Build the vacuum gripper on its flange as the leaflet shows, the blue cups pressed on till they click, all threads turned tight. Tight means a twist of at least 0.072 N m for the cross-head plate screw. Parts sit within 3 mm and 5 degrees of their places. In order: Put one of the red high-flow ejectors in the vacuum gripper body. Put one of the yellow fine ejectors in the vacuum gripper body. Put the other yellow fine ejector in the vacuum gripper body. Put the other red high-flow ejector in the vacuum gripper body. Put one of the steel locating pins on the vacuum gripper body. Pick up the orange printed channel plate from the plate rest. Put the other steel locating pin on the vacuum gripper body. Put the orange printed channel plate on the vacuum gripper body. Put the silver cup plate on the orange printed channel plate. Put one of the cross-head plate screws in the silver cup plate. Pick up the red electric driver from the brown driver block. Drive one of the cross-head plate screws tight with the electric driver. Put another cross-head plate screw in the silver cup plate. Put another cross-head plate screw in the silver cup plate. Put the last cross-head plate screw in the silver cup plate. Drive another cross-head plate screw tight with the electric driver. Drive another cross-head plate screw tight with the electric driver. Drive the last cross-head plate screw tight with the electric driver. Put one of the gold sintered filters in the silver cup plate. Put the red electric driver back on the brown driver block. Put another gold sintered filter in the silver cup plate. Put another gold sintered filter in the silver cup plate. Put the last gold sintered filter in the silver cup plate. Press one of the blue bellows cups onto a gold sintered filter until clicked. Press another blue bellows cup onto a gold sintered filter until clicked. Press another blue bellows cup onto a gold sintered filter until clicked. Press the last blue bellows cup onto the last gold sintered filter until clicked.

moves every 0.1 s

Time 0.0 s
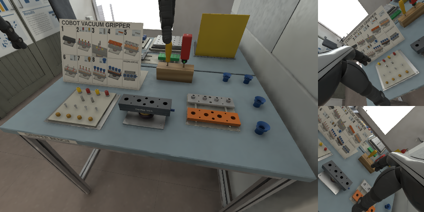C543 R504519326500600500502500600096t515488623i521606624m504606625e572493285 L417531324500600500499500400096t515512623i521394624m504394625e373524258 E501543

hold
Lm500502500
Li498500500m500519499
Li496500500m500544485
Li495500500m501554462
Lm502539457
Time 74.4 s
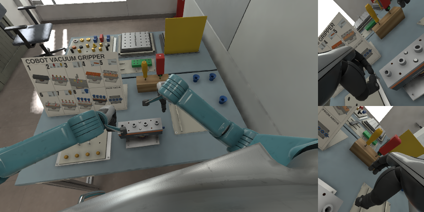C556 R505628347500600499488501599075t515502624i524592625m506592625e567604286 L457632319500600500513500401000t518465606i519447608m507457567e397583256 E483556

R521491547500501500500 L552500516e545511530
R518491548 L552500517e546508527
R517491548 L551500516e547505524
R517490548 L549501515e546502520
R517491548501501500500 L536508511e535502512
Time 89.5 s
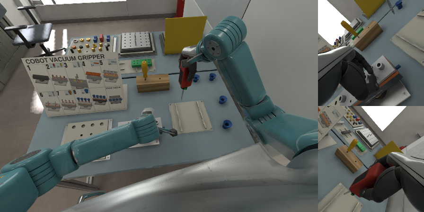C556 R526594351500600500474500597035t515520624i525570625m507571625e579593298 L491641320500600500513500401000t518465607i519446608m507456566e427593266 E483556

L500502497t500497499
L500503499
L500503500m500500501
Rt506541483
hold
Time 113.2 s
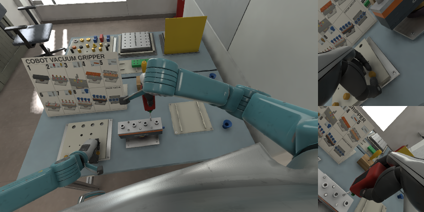C556 R491603329498600500478500598035t514521624i524571625m506571625e564585311 L431665297500600500513500401011t518472606i518434608m506457574e385584229 E483556

hold
hold
Rt507541484
hold
hold
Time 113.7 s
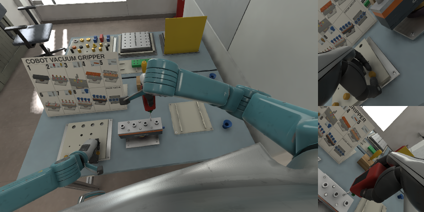C556 R491603329498600500478500598035t513521624i525570625m506571626e564585311 L431665297500600500513500401011t518472606i518434608m506457574e385584229 E483556

hold
R501506500
R501506500
Rt515541484m499476490
R502506501499502499500
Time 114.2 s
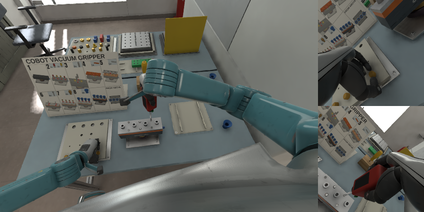C556 R491603329498600500476499597033t502522623i525567624m508573626e564585311 L431665297500600500513500401011t518472606i518434608m506457574e385584229 E483556

Rt523541485i496484495m497475490
Rt524541484m496475490
Rt525542484
Rt526542483
Rt527542483
R502506500t528543482i497483494
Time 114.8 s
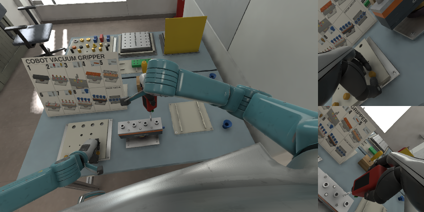C556 R491603329498600500476499597034t503521623i524567625m508573625e564585311 L431665297500600500513500401011t518472606i518434608m506457574e385584229 E483556

hold
hold
hold
R502502500499498499500
R501498500499492499500
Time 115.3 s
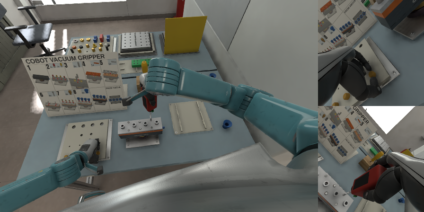C556 R491603329499600500470500596035t507521623i525568625m508573625e565585311 L431665297500600500513500401011t518472606i518434608m506457574e385584229 E483556

R501496500499488500500
R500494500500486500500
R499492499500485500500
R499491499500486501500t519544481i496479493
R499489500500491501500
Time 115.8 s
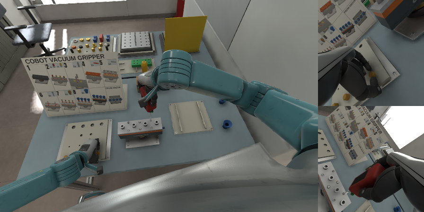C556 R492602329500600499444501583036t518519625i524570625m506570625e573582311 L431665297500600500513500401011t518472606i518434608m506457574e385584228 E483556

R499487499501496501500t502542483i497480493m499480491
R498487499501499501500
hold
hold
hold
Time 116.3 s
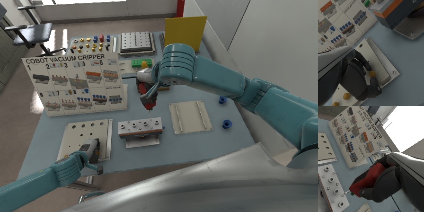C556 R491599329499600500442500582035t516520624i523570625m506570625e573581313 L431665297500600500513500401011t518472606i518434608m506457574e385584229 E483556

R501501501499501499500
hold
R496495497500502500500
R488489493500506500500e480497507
R478488488500511500500t504542484
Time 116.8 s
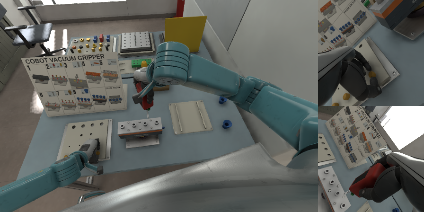C556 R488596327499600499448500585035t516520624i523570625m506570625e568580314 L431665297500600500513500401011t518472606i518434608m506457574e385584229 E483556

R468493483500515500500
R462497480500518500500e443498501
R460498478500518500500e446475511
R467501482500516500500e459463516
R479508489500511500500e474473510
